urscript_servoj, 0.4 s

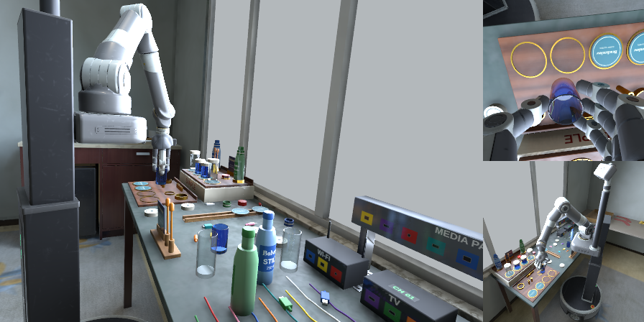R joints -55 41 -15 120 27 23 -60, 401 315 142, 2 5 -100, 38 92 5, 46, tips 0 -33 175, 30 27 177, 0 36 179, -30 27 177. Torso joints 877. Base. Camera -201 -937 421, 66 73 -15, 75 -66 8
servoj([-0.9548, 0.7174, -0.2543, 2.0928, 0.4710, 0.4084, -1.0552])
rq_move(178)
set_thumb([0.000, -0.033, 0.175])
set_index([0.030, 0.027, 0.177])
set_middle([0.000, 0.036, 0.179])
set_ring([-0.030, 0.027, 0.177])
set_torso([0.877])
set_base([0.000, 0.000, 0.0000])

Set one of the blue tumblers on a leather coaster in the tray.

servoj([-1.1559, 0.8191, -0.2943, 1.9236, 0.4540, 0.4905, -0.8641])
rq_move(203)
set_thumb([0.000, -0.025, 0.173])
set_index([0.030, 0.026, 0.177])
set_middle([0.000, 0.023, 0.177])
set_ring([-0.030, 0.026, 0.177])
set_base([0.000, 0.000, -0.0002])
